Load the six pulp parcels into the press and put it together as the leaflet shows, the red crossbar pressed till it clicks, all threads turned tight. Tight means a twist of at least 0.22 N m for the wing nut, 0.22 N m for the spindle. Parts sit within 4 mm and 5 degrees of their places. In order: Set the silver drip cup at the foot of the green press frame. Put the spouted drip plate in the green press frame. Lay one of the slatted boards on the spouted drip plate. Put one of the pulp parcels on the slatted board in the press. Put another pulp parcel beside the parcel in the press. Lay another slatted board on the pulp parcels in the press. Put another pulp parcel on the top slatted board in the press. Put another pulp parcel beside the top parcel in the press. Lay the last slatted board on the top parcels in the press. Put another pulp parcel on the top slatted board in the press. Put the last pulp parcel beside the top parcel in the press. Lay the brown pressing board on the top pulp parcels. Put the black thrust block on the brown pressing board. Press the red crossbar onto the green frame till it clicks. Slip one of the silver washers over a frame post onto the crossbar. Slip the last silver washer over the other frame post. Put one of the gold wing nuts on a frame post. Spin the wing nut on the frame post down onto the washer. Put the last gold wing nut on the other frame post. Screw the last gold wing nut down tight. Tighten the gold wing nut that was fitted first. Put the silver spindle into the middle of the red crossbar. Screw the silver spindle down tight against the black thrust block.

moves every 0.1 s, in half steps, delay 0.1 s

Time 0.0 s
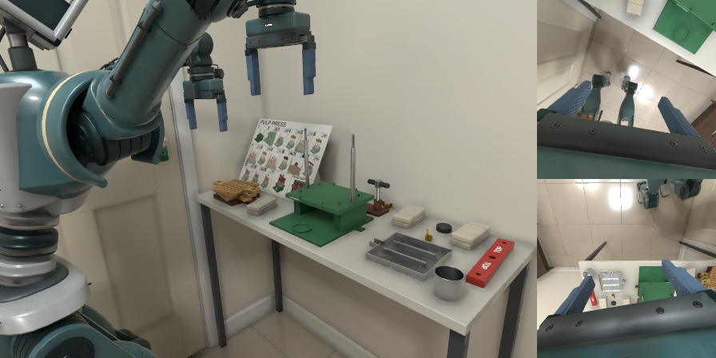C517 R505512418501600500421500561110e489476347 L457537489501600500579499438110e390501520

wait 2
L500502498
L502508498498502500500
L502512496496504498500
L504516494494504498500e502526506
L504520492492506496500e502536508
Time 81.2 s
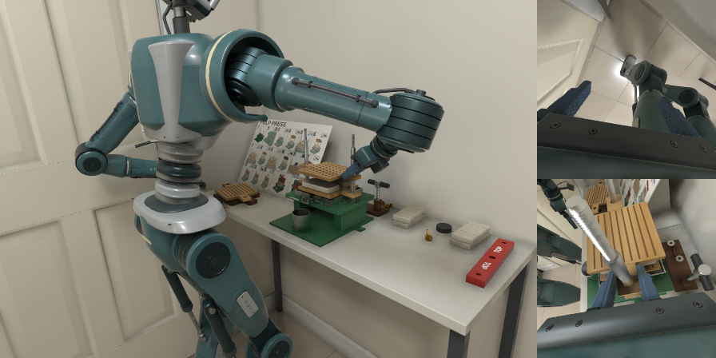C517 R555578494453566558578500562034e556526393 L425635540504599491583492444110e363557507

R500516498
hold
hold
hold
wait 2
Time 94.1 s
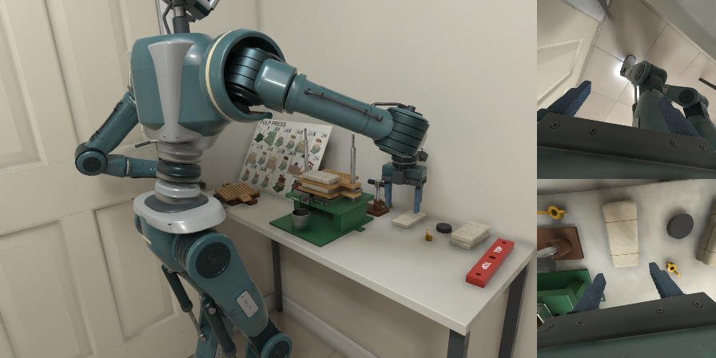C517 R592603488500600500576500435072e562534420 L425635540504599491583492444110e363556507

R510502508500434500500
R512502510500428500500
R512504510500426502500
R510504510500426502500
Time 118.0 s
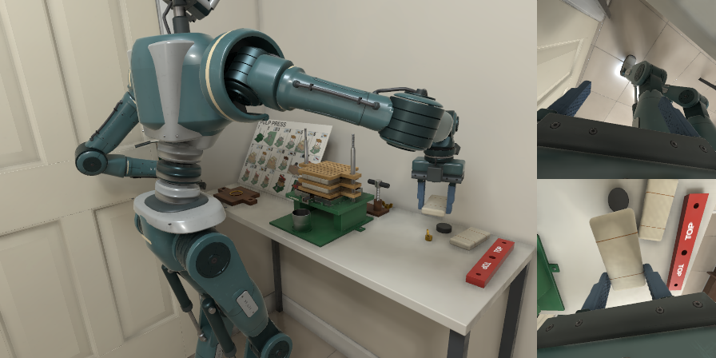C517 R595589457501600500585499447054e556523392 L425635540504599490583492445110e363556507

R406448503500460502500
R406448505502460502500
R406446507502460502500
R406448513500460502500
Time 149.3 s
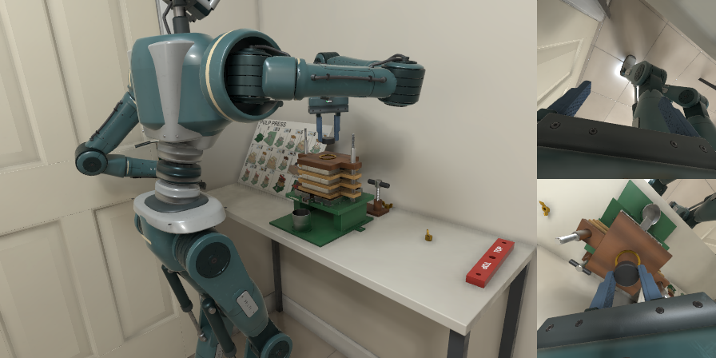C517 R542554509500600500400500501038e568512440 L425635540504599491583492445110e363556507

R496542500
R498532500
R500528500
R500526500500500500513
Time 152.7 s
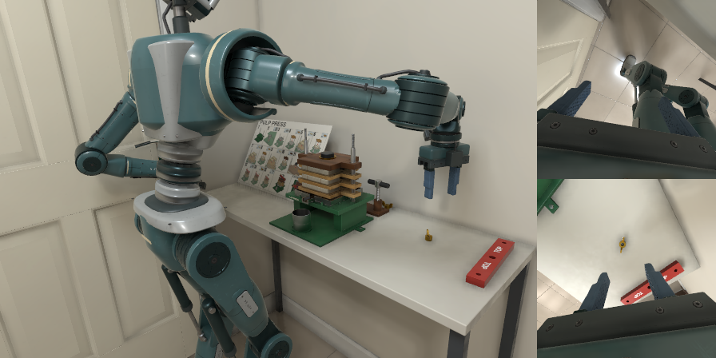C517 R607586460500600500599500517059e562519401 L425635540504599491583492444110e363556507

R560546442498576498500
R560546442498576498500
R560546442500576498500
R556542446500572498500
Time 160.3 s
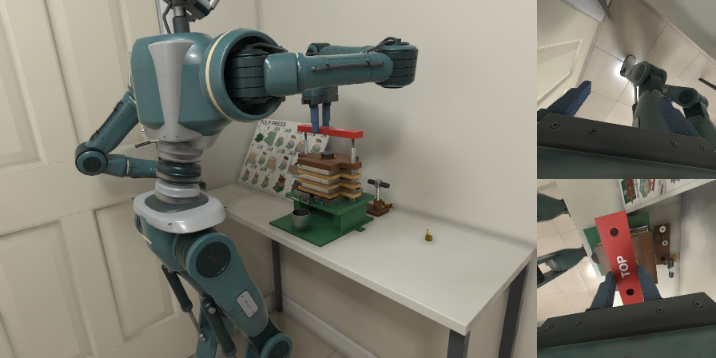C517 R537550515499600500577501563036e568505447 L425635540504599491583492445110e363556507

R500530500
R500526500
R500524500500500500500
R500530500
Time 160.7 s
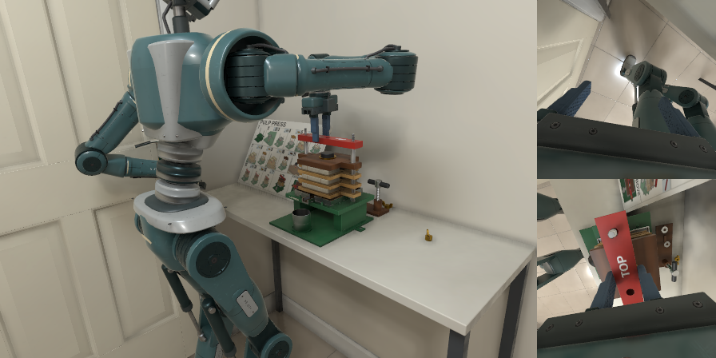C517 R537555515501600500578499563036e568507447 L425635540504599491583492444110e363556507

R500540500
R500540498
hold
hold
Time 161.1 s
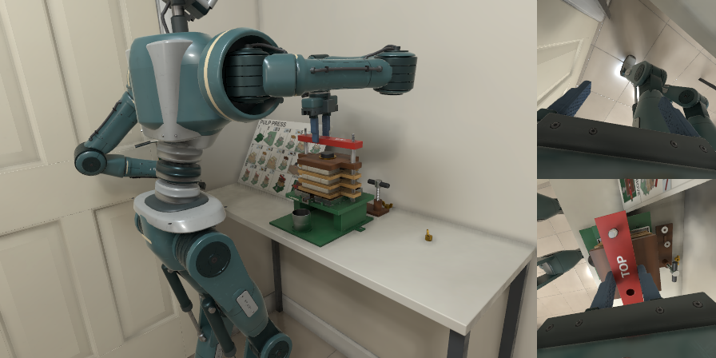C517 R537555515500600501578499563036e568507447 L425635540504599491583491444110e363556507

hold
R500526500
R500514500
R500502500
R500492500
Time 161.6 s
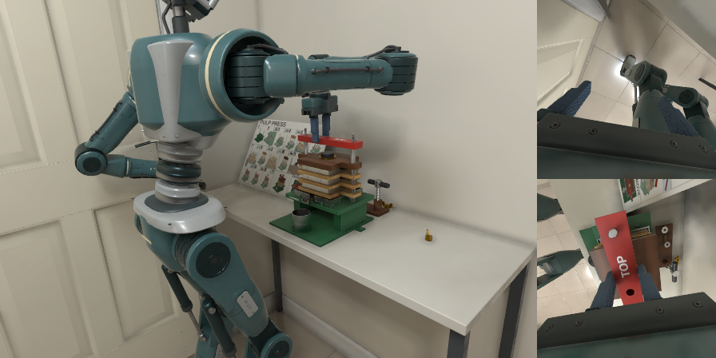C517 R537555515500600501578499563036e568507447 L425635540504599491583492445110e363556507

R500490500
hold
hold
hold
R500492500498500502512
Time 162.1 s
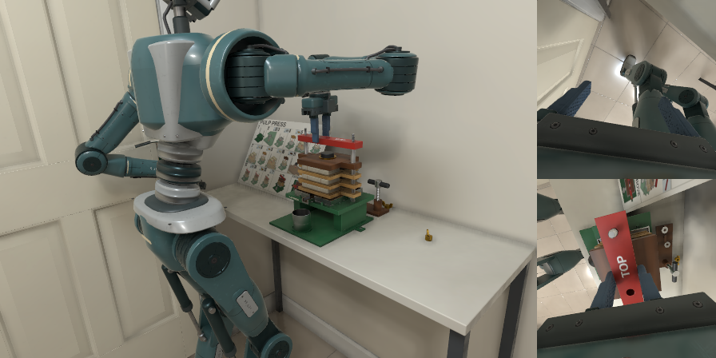C517 R537555515500600501578500563036e568507447 L425635540504599490583492445110e363556507

hold
hold
hold
R500492500
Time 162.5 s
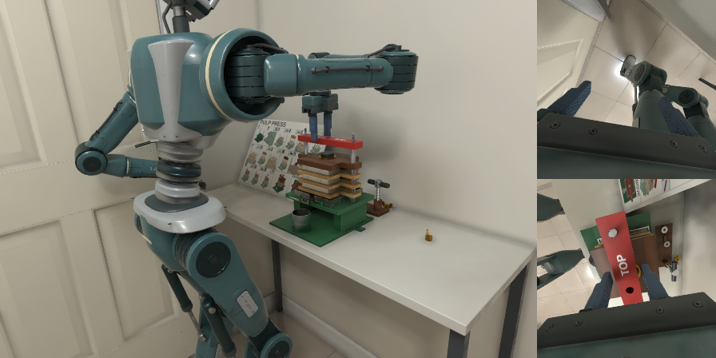C517 R537554515499600500578500563048e568507447 L425635540504599491583492444110e363556507

R500470500
R500454500
R500454500
R500466500
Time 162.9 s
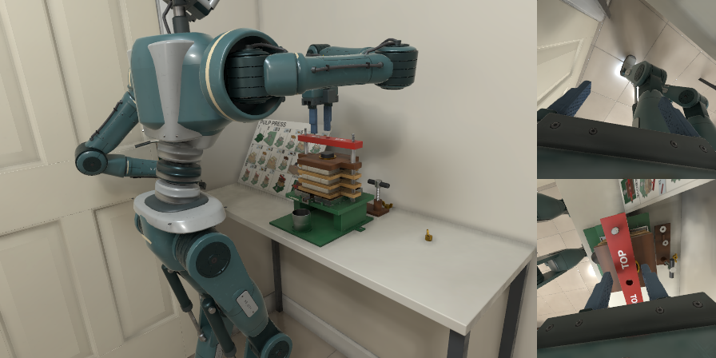C517 R537547515499600500578501563048e568504447 L425635540504599491583492444110e363556507

hold
R500496500
hold
hold
Re500482496
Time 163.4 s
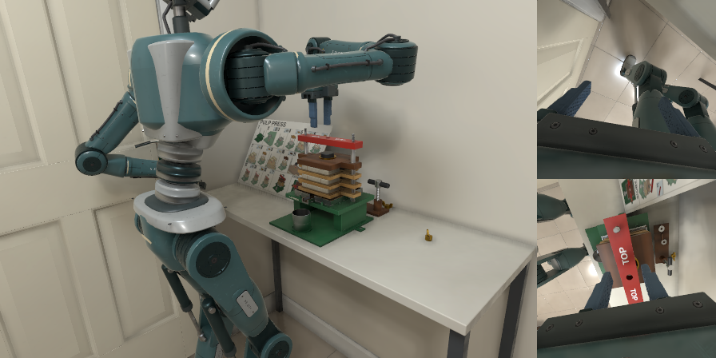C517 R537544515499600500578501563048e568502448 L425635540504599491583492445110e363556507

Re498456494
Re496440490
R502500500e492436492
Re490438494
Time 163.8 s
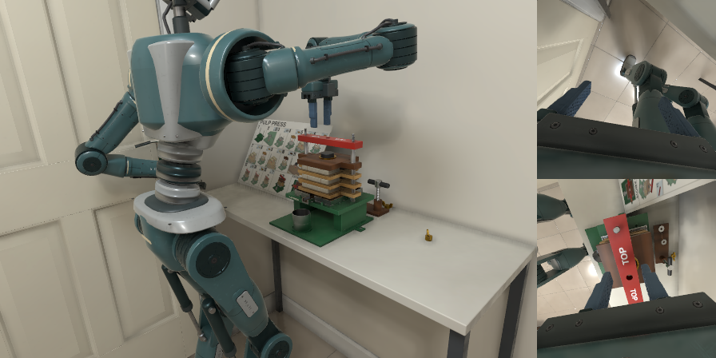C517 R537544515499600500578501563048e567491446 L425635540504599490583492445110e363557507

Re486438496
Re482436497
R500500498e480438497
Re484456500
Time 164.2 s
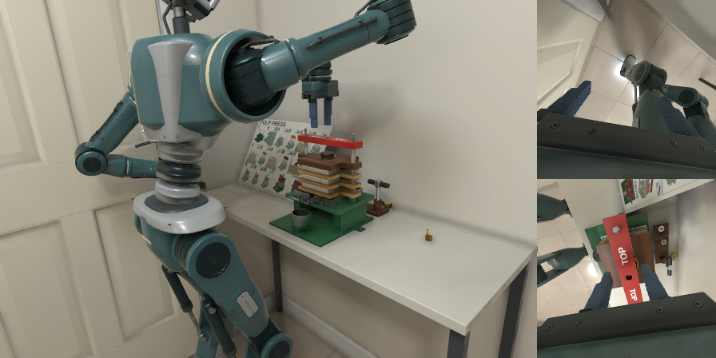C517 R537544515499600500578501563048e564481446 L425635540504599490583492445110e363557507

hold
hold
hold
R498496516500520500490
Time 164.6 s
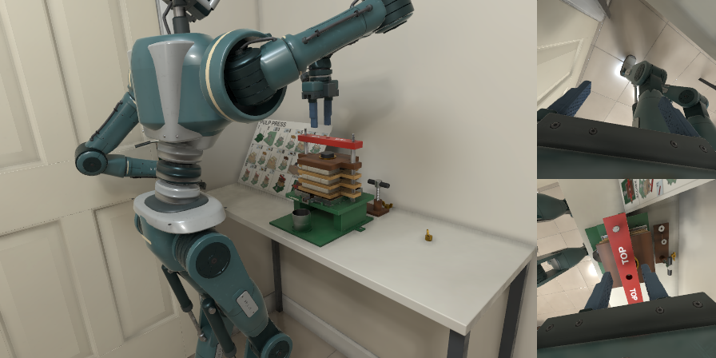C517 R537544515499600500577501563048e562475446 L425635540504599491583492445110e363557507

R493492534500540500500
R489488552500556498500
R486486558500568498500
R488488558502574498500e473478551
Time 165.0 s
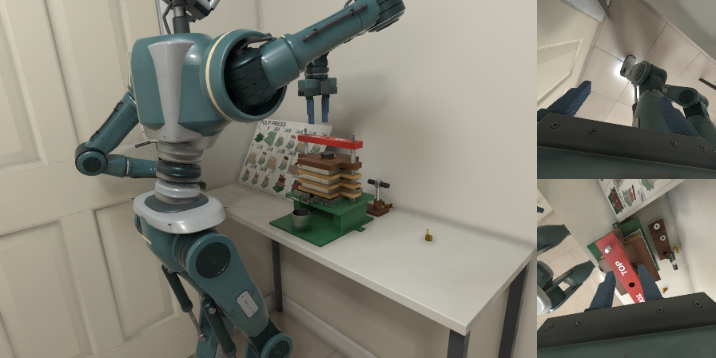C517 R535542523499600500594501535038e560474452 L425635540504599491583492445110e363557507

R492490554502574500500e473482547
R499494548502574500500e475486541
R505500544500576500500
R511504536500574498500
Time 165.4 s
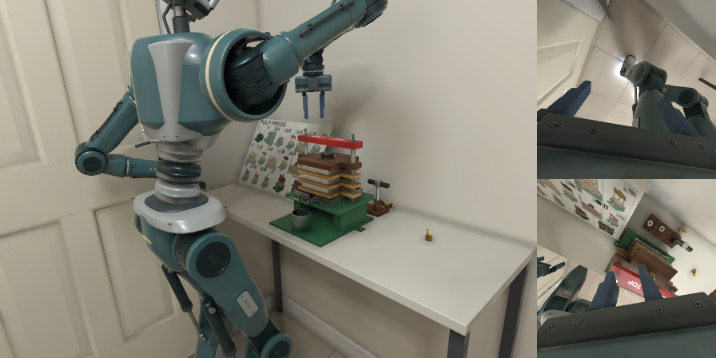C517 R534540535499600501596501473038e553470464 L425635540504599491583492444110e363556507

R515508528500574498500
R521512523502574498500
R527516519502576500500
R532522511500574500500
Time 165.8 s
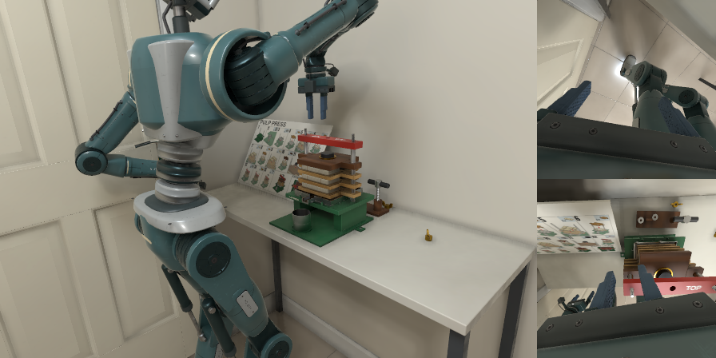C517 R539543541500600501568501426038e550470469 L425635540504599491583492445110e363556507

R538526505500574500500e496502508
R544530499502574498500
R548532495500574498500
R552540491500576500500
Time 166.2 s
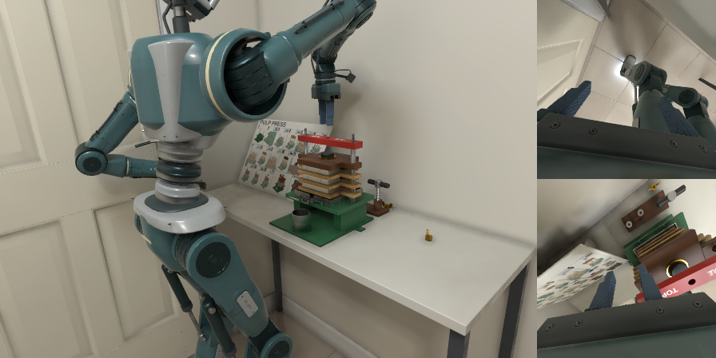C517 R547548541500600501525501403038e550470470 L425635540504599490583492445110e363556507

R552548489500574500500e518530495
R548560489500574500500e524544495
R546572491500574500500e524554499
R538584495502568498500e522562503
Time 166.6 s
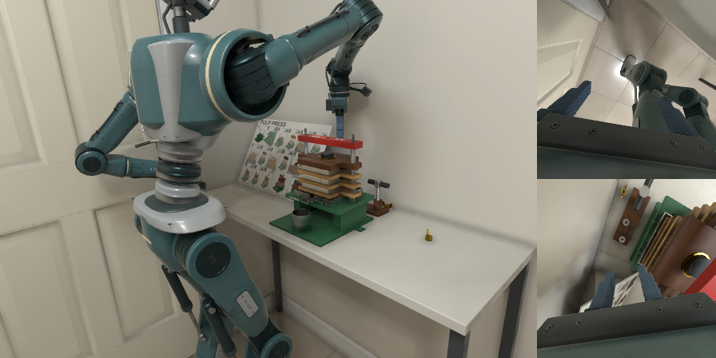C517 R558560539500600500469500405038e554477469 L425635540504599491583492445110e363556507

R528596497500562498500e518572507
R518602501500552500500e512576510
R510604504500540500500e504576516
R500600506502528498500e497570520
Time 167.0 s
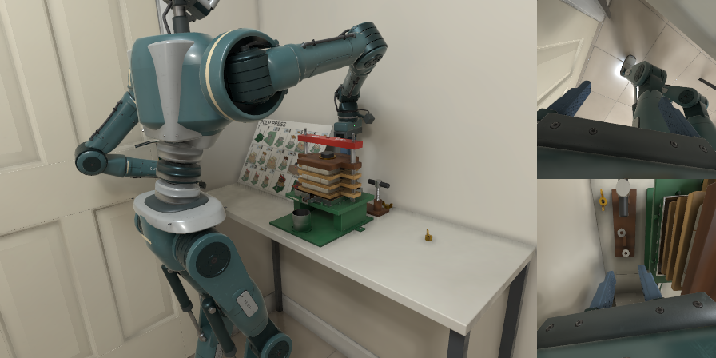C517 R563580539500600500432500427038e557492471 L425635540504599491583492445110e363556507

R494596508502520498500e489560522
R492580508500514500500
R494556506500508500500
R498528502
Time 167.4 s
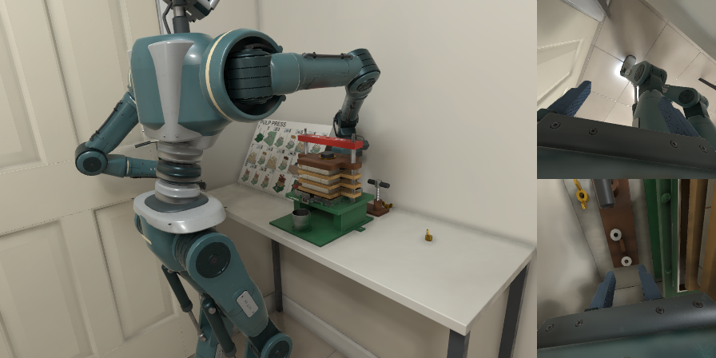C517 R562599540500600500422500437038e555506476 L425635540504599490583492445110e363556507

hold
R500500500
hold
R500498500500498500496
R500500500498482498500
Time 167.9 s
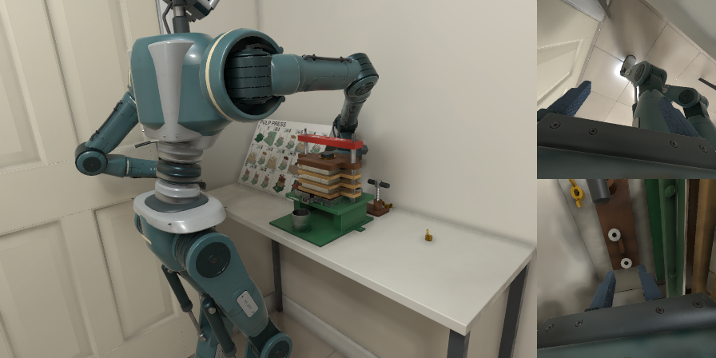C517 R562602541500600500422500437037e555508477 L425635540504599490583492445110e363556507

R502502500496462498500
R502502500496444496500
R504502500498432494500
R502504500498426494500
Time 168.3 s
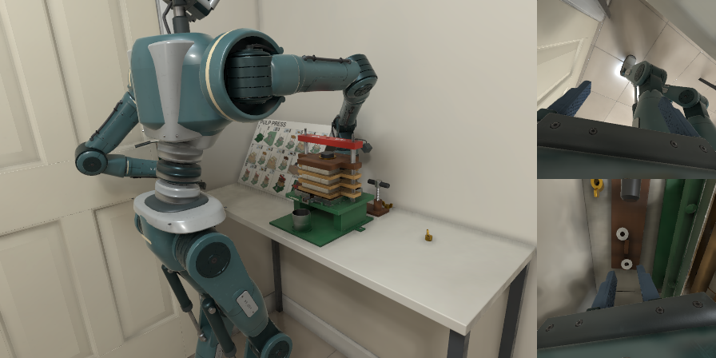C517 R562602541503600499446501416034e554509477 L425635540504599490583492445110e363556507

R502504500498424492500
R502504502498424492500
R504502502500426492500
R502504502502424494500
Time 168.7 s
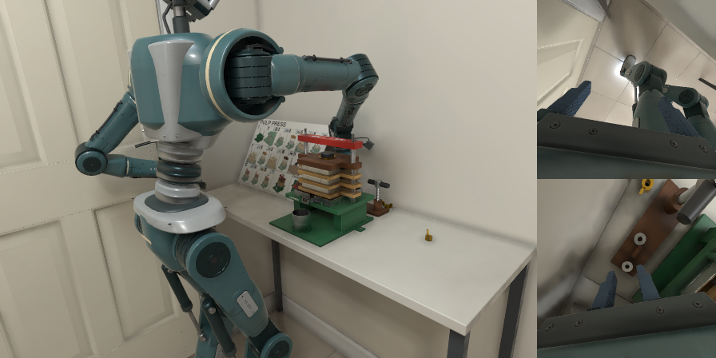C517 R563603541509600501499502400034e555509477 L425635540504599491583492445110e363556507

R502504502502424494500e515512476
R500504502502424494500
R500504506502422494500
R500504512502420496500
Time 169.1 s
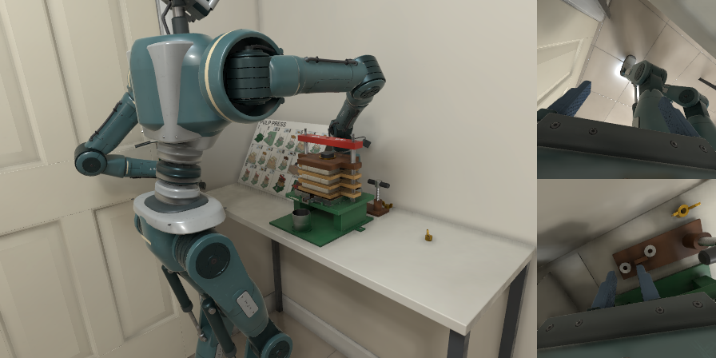C517 R563604540512599511551504414034e558510472 L425635539504599491583492444110e363557507

R500504512500418498500
R500506508496420498500
R498508504496420500500
R496506500498422502500
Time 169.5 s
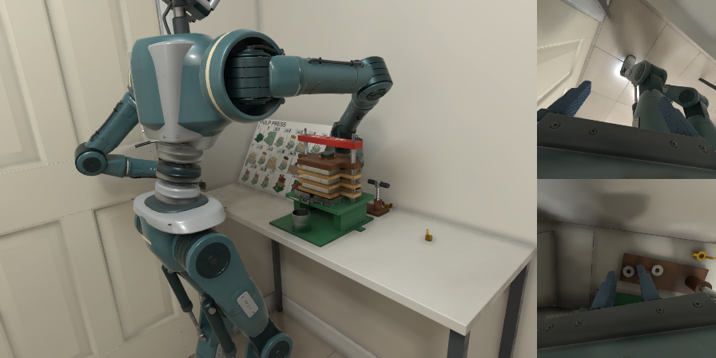C517 R563604543506597523592503462034e561512466 L425635540504599491583492445110e363557507

R496506500500420500500
R494506500502422502500
R492504498506422504500
R494504498506424504500
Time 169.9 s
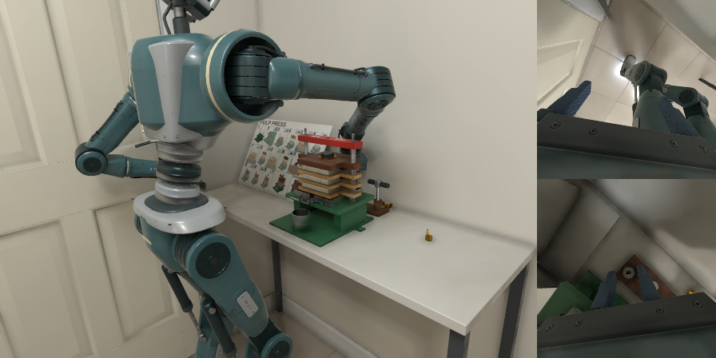C517 R562605543493596526599504511034e562516463 L425635540504599490583492445110e363557507

R496508498506426502500
R494518500504444502500
R496530500504464502500
R498534500502482502500
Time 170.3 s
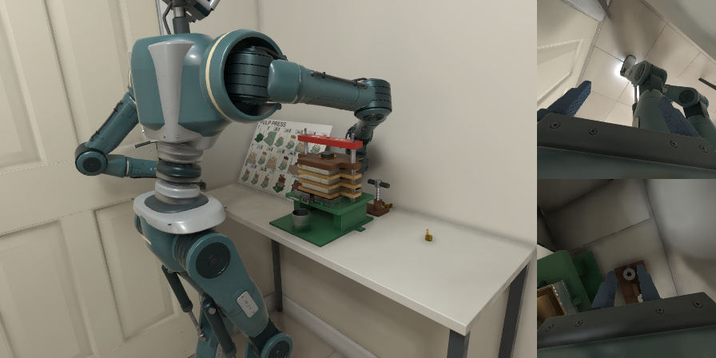C517 R561608542480595523584504555034e561523463 L425635540504599491583492445110e363557507

R500530500500494500466
R500516500
hold
hold
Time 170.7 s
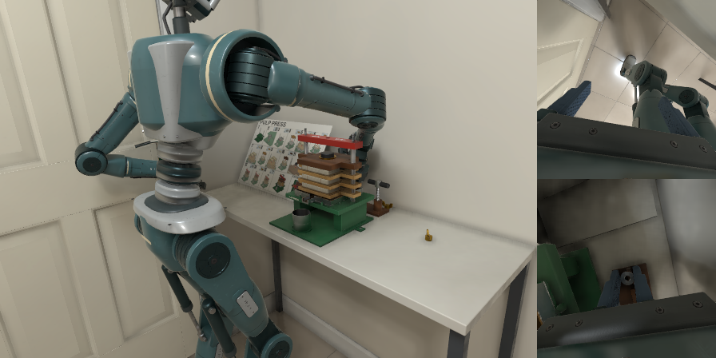C517 R561613542478595523581504559022e558527464 L425635540504599491583492444110e363557507

hold
hold
R502474496
R506444492502500500500
R515418480
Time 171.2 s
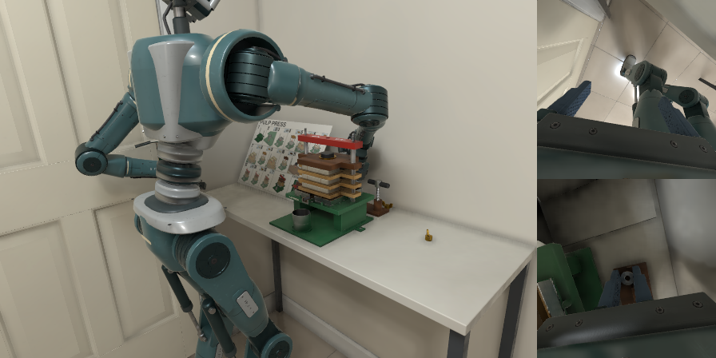C517 R562609542479595523581504559021e559526464 L425635540504599490583492445110e363557507

R519406471504498502500e531438449
R523398465506496502500
R521400463504496504500
R517400464504498504500
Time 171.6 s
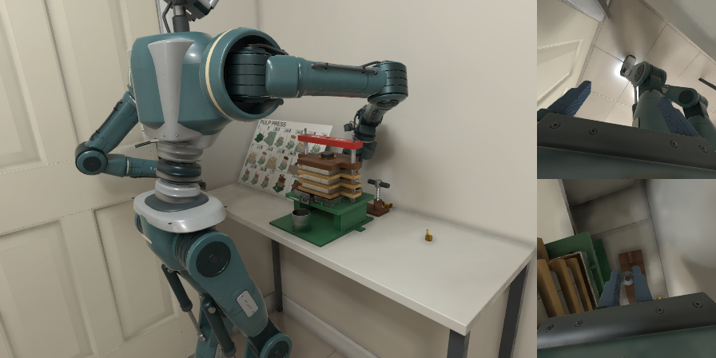C517 R566586534477594526580502561021e567511450 L425635540504599491583492444110e363556507

R509398466504498502500
R493396468506498502500
R477400469506498504500
R455406475504496504500e501454458
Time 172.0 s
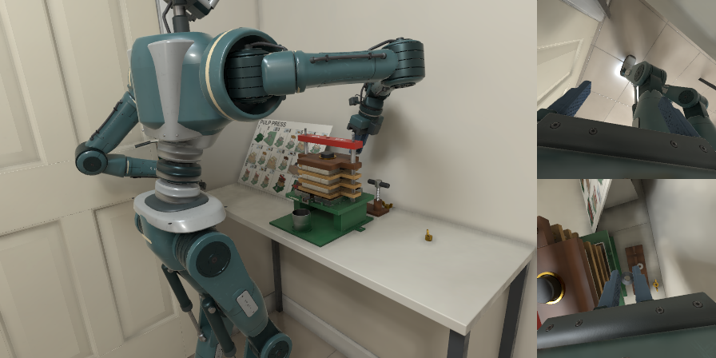C517 R566566528476592530579501562021e569503440 L425635540504599490583492445110e363556507

R436418482504496502500e497452468
R416432490e497462478
R406446495502500502500e496470490
R402458499502500502500
